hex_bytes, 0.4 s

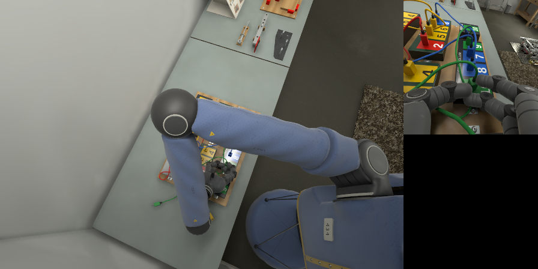R 52 1096 219, 45 60 67, 88 -14 -46, 0, tips 0 -9 158, 15 17 165, -15 -1 156. Base. Camera 2005, -5 95 32, 100 5 0

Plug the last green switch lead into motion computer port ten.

8067FC80A800800800FFF800800800800800800800800800800800800
